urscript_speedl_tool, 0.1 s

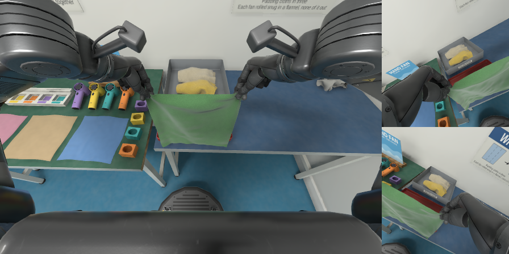R 138 266 277, -21 98 0, 0 0 100, 0, tips 19 48 124, 24 55 127, 5 39 119, -10 42 56, -22 42 51. L -123 266 277, 21 98 0, 0 0 -100, 0, tips 17 -49 122, 26 -53 126, 5 -36 118, -10 -43 56, -22 -42 51. Base. Head 0 55. Camera 1373, 0 84 54, 100 0 0

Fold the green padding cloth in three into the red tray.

speedl(in_tool([-0.009, -0.014, 0.045, 0.00, 0.00, 0.00]), a=5) # right
rq_move(254) # right
set_thumb([0.000, 0.000, 0.000]) # right
set_index([0.000, 0.000, 0.000]) # right
set_middle([0.000, 0.000, 0.000]) # right
set_ring([0.000, 0.000, 0.000]) # right
set_little([0.000, 0.000, 0.000]) # right
speedl(in_tool([-0.003, 0.012, 0.041, 0.00, 0.00, 0.00]), a=5) # left
rq_move(255) # left
set_thumb([0.000, 0.000, 0.000]) # left
set_index([0.000, 0.000, 0.000]) # left
set_middle([0.000, 0.000, 0.000]) # left
set_ring([0.000, 0.000, 0.000]) # left
set_little([0.000, 0.000, 0.000]) # left
set_base([0.000, 0.000, 0.00])
set_head([0.00, 0.00])
